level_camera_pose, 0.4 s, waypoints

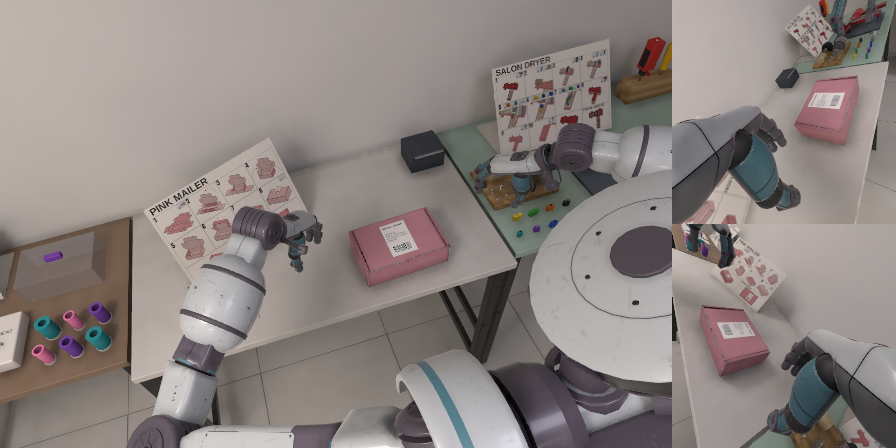R 333 966 870, -8 100 6, -80 -10 59, 75, tips 21 10 153, 30 106 154, 6 106 154. L -181 966 721, 0 100 -1, -38 -1 -92, 74, tips 21 -11 153, 30 -105 155, 6 -106 155. Base. Camera 2029, -8 77 64, 99 11 0
R583741467492600506420490559075t500500500i500500500m500500500 L455741430500600499462499408074t500500500i500500500m500500500 B500500500

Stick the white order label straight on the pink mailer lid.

done
